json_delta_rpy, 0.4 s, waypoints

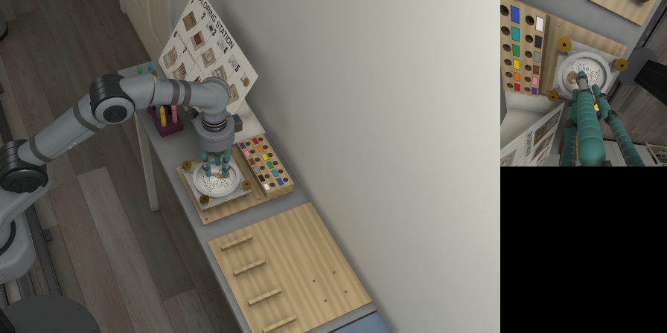R 665 16 939, 3 -1 -100, -46 -89 -1, 36. Base. Camera 299 -895 2295, 27 53 -81, 91 -41 4

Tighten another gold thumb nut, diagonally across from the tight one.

{"arm": {"position": {"x": -18.2, "y": 17.5, "z": -0.3}, "rotation": {"roll": -0.5, "pitch": 1.0, "yaw": 51.6}}}
